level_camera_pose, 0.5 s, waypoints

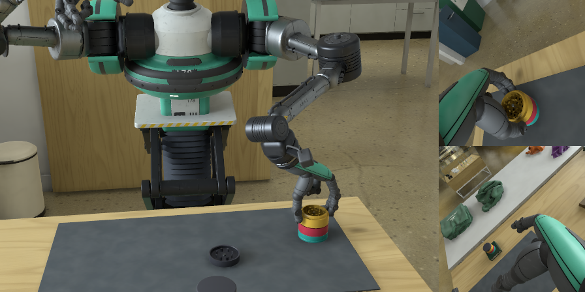R -215 135 1022, 69 52 -49, -67 22 -71, 96, tips 15 -12 123, 24 105 124, 6 106 125, -10 40 66, -22 39 60. L 187 537 994, 2 100 0, -90 1 -44, 56, tips 15 -10 125, 24 -81 125, 6 -82 125, -10 -41 66, -22 -39 60. Camera 590, 0 36 93, 100 1 0
R446534505569552451433522429096t500500500i500500500m500500500r500500500l500500500 L547634498502600500410501456056t500500500i500500500m500500500r500500500l500500500

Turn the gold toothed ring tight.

Rm499500500 L547635498501600500401501511038t502479497i499510499m500510498r500500498l501499498
